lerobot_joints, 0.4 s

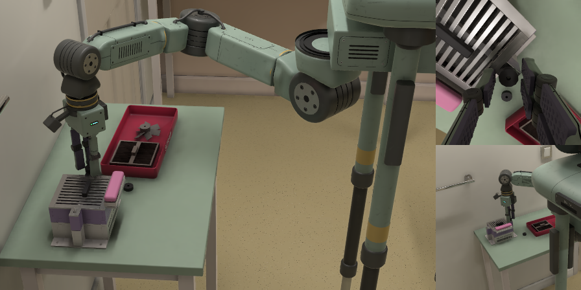R joints 43 92 -79 104 95 -100 -161, 713 73 840, 0 0 -100, 68 -74 0, 30. Torso joints 582. Base. Camera 328 1284 1690, 8 -84 -54, -100 -9 0
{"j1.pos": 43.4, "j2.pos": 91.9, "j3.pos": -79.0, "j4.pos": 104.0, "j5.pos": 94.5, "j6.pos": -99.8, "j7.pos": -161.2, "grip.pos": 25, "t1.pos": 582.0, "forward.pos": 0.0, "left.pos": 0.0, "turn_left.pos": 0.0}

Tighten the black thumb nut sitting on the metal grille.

{"j1.pos": 43.3, "j2.pos": 91.7, "j3.pos": -78.8, "j4.pos": 104.1, "j5.pos": 94.4, "j6.pos": -100.2, "j7.pos": -167.8, "grip.pos": 0, "t1.pos": 581.7, "forward.pos": 0.0, "left.pos": 0.0, "turn_left.pos": 0.0}
